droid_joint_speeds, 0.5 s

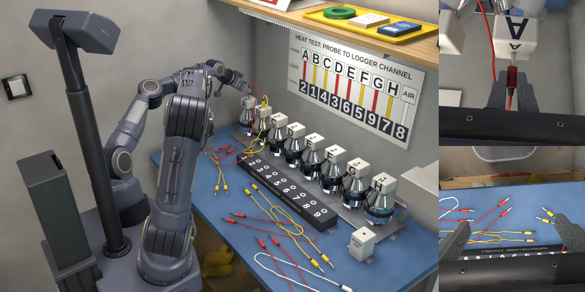R joints -49 20 5 94 -14 83 57, 307 33 346, 0 0 -100, 0 100 0, 110. L joints 32 61 52 36 -58 45 -9, 791 432 251, 75 -1 -66, 2 100 0, 12. Torso joints 511. Base. Camera -215 -931 1030, 44 72 -54, 83 -55 -5

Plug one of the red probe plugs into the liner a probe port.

[0.00, 0.00, 0.00, 0.00, 0.00, 0.00, 0.00, 0.00, 0.02, 0.02, -0.02, 0.04, 0.00, -0.05, 0.02, 1.00, 0.000, 0.000, 0.000, 0.000]
